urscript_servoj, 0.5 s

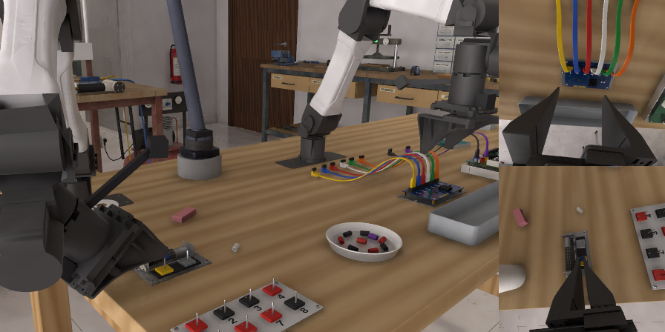R joints -22 31 101 70 55 55, 368 -286 860, -8 64 -76, 99 12 0, 7. L joints 1 25 77 78 90 -2, 397 297 926, -2 0 -100, 5 100 0, 75. Camera 873 -530 1133, -76 59 -28, 61 79 1
servoj([-0.3762, 0.5439, 1.7649, 1.2191, 0.9671, 0.9568]) # right
rq_move(232) # right
servoj([0.0134, 0.4420, 1.3462, 1.3686, 1.5694, -0.0366]) # left
rq_move(0) # left

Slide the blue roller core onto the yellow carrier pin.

servoj([-0.3796, 0.5458, 1.7627, 1.2202, 0.9728, 0.9472]) # right
rq_move(255) # right
